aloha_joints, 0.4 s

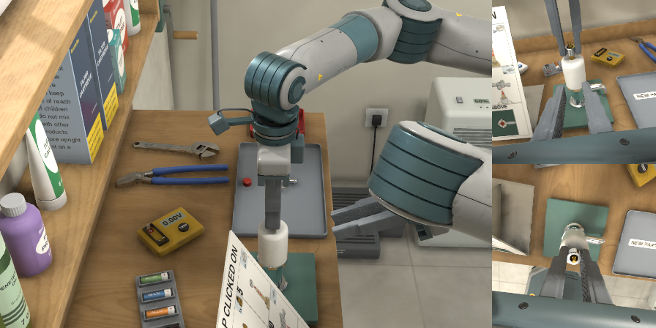R joints 102 2 -88 64 -81 97 -126, 677 61 1025, 0 0 -100, 15 -99 0, 20. L joints 112 6 -117 137 46 -109 142, 566 45 1010, 90 14 -42, 16 -99 0, 26. Torso joints 640. Base. Camera 554 853 1775, 16 -76 -62, -98 -20 -1
[1.962, 0.099, -2.049, 2.399, 0.801, -1.895, 2.481, 0.21, 1.772, 0.033, -1.543, 1.118, -1.407, 1.688, -2.199, 0.15, 0.640, 0.000, 0.000, 0.000]

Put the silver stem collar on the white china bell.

[1.962, 0.099, -2.049, 2.399, 0.801, -1.895, 2.481, 0.21, 1.757, 0.037, -1.550, 1.131, -1.416, 1.674, -2.192, 0.00, 0.640, 0.000, 0.000, 0.000]
